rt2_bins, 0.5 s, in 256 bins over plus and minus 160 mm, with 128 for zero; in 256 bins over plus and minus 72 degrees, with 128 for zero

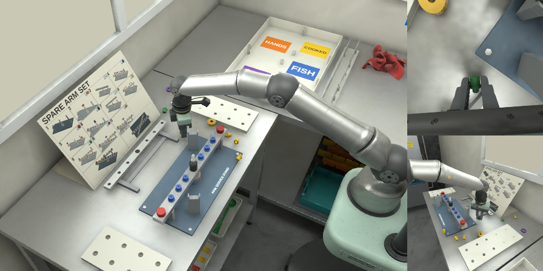R 730 30 18, 0 0 -100, -66 75 0, 17. Camera 181 891 1089, 32 -60 -73, -88 -48 0

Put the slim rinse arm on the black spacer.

0 119 88 128 128 128 112 255
